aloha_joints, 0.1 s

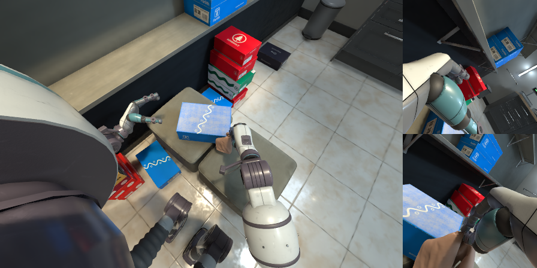R joints 33 22 -42 126 -1 -47 19, 540 87 590, 35 27 -90, 74 51 44, 0, tips 23 50 152, 35 65 155, 6 62 152. L joints -22 32 18 119 36 23 90, 411 434 648, 78 -63 -2, -63 -78 4, 119, tips 21 13 152, 30 -130 154, 6 -130 154. Torso joints 281. Base. Head 37 65. Camera 225 37 1208, 33 26 -91, 61 -79 0
[-0.390, 0.562, 0.309, 2.075, 0.625, 0.395, 1.577, 1.00, 0.021, 0.013, 0.152, 0.030, -0.130, 0.154, 0.006, -0.130, 0.154, 0.578, 0.386, -0.729, 2.196, -0.022, -0.812, 0.329, 0.00, 0.023, 0.050, 0.152, 0.035, 0.065, 0.155, 0.006, 0.062, 0.152, 0.281, 0.000, 0.000, 0.000, 0.653, 1.136]

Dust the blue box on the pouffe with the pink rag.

[-0.390, 0.562, 0.309, 2.075, 0.625, 0.395, 1.577, 1.00, 0.021, 0.013, 0.152, 0.030, -0.130, 0.154, 0.006, -0.130, 0.154, 0.617, 0.359, -0.768, 2.066, -0.032, -0.598, 0.309, 0.00, 0.025, 0.076, 0.140, 0.029, 0.045, 0.145, 0.007, 0.056, 0.149, 0.281, 0.000, 0.000, 0.000, 0.653, 1.136]
